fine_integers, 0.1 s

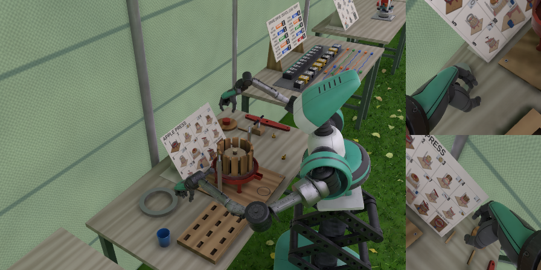R 562 -395 233, -2 0 -100, 99 -14 -2, 27, tips 16 18 124, 15 77 125, 6 43 74, -10 40 66, -21 39 59. L 670 126 41, -1 0 -100, -80 60 1, 28, tips 15 -25 124, 24 -68 125, 7 -68 125, -10 -40 66, -21 -39 59. Base. Camera 257 1374 1309, 21 -80 -57, -97 -22 -4
56195,-39483,23337,-23689,-20476,185,2745,1553,1761,12412,1546,7679,12504,592,4333,7432,-987,4015,6589,-2125,3880,5915,67026,12558,4124,13942,-28026,-55,2802,1496,-2530,12362,2405,-6845,12494,666,-6820,12501,-964,-4042,6583,-2137,-3887,5911,0,0,0

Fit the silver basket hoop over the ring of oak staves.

56142,-39502,21790,-23722,-20505,72,2723,1557,1768,12414,1543,7656,12501,593,4336,7445,-993,4009,6570,-2125,3904,5882,67064,12555,2576,13991,-28079,-23,2840,1490,-2513,12363,2408,-6850,12492,664,-6825,12498,-980,-3998,6504,-2119,-3948,5835,17,5,2
